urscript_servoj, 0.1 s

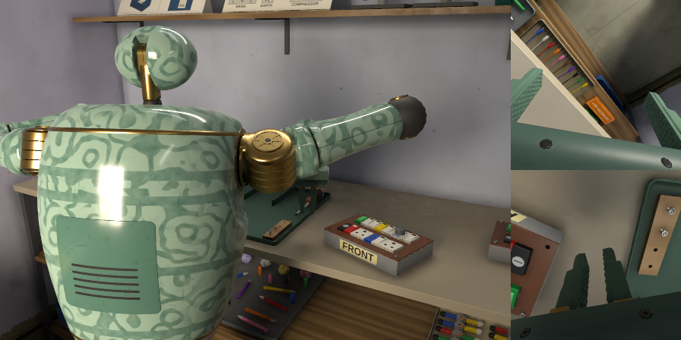R joints -49 118 51 124 117 -86 84, 432 -295 96, 0 -1 -100, 2 100 -1, 17. L joints 84 74 -67 120 127 -118 107, 438 351 126, -1 0 -100, -37 93 0, 110. Torso joints 216. Base. Camera -736 -374 595, 93 18 -31, 18 -98 -2
servoj([-0.8494, 2.0565, 0.8953, 2.1721, 2.0496, -1.5005, 1.4589]) # right
rq_move(215) # right
servoj([1.4596, 1.2868, -1.1660, 2.0967, 2.2234, -2.0679, 1.8671]) # left
rq_move(0) # left
set_torso([0.216])
set_base([0.000, 0.000, 0.0000])

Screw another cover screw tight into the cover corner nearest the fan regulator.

servoj([-0.8904, 2.2438, 0.9110, 2.1436, 2.0360, -1.3875, 1.2180]) # right
servoj([1.4582, 1.2874, -1.1660, 2.0978, 2.2222, -2.0658, 1.8664]) # left
set_base([0.000, 0.000, 0.0002])
